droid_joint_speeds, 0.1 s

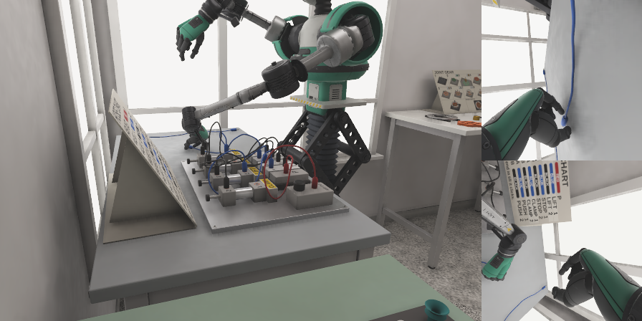R joints 119 16 -102 91 -104 84 -149, 520 -21 355, 14 -57 -81, 86 47 -18, 15, tips 15 26 125, 15 68 125, 6 43 74, -10 40 66, -22 39 59. L joints 65 10 -92 43 -41 60 20, 514 -83 12, 37 -63 -68, 86 50 0, 15, tips 15 -26 124, 15 -68 125, 6 -44 74, -10 -40 66, -21 -39 59. Torso joints 351. Base. Camera 698 1172 365, -28 -91 -31, -95 30 0

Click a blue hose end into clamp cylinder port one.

[-0.01, 0.00, 0.00, -0.02, 0.00, -0.01, -0.01, 0.85, 0.000, 0.000, 0.000, 0.000, 0.000, 0.000, 0.000, 0.000, 0.000, 0.000, 0.000, 0.000, 0.000, 0.000, 0.000, -0.01, -0.02, 0.00, -0.05, 0.01, 0.02, -0.02, 0.85, 0.000, 0.000, 0.000, 0.000, 0.000, 0.000, 0.000, 0.000, 0.000, 0.000, 0.000, 0.000, 0.000, 0.000, 0.000, 0.000, 0.000, 0.000, 0.00]
